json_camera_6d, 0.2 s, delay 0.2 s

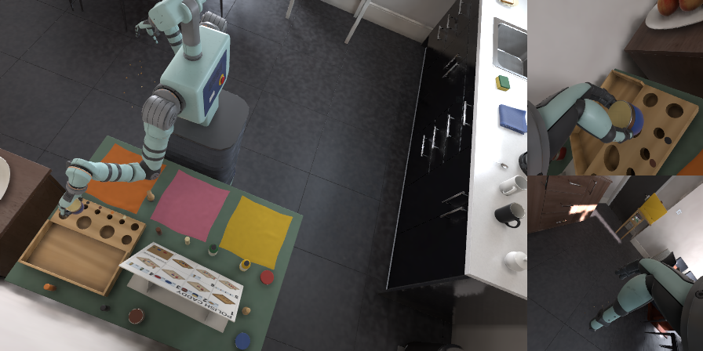R -564 -663 1564, -19 41 89, -93 -37 -2, 81, tips 13 -10 103, 18 89 104, 3 90 105. L -717 114 1221, -18 38 91, 56 -72 41, 46, tips 12 -10 104, 17 -69 105, 4 -68 105. Base. Camera 2214, 19 -41 -89
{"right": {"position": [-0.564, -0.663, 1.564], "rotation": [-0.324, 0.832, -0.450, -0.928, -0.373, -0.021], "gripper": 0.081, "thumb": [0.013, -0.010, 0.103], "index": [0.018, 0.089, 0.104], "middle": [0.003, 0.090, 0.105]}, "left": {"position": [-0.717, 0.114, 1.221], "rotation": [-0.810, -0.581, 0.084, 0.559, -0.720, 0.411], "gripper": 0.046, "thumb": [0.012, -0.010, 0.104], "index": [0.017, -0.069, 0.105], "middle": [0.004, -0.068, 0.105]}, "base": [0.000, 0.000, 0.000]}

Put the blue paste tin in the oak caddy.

{"right": {"position": [-0.564, -0.663, 1.564], "rotation": [-0.324, 0.832, -0.450, -0.928, -0.373, -0.021], "gripper": 0.081, "thumb": [0.013, -0.010, 0.103], "index": [0.018, 0.089, 0.104], "middle": [0.003, 0.090, 0.105]}, "left": {"position": [-0.711, 0.162, 1.247], "rotation": [-0.838, -0.542, 0.064, 0.515, -0.748, 0.419], "gripper": 0.031, "thumb": [0.015, -0.035, 0.099], "index": [0.016, -0.052, 0.103], "middle": [0.004, -0.059, 0.103]}, "base": [0.000, 0.000, 0.000]}
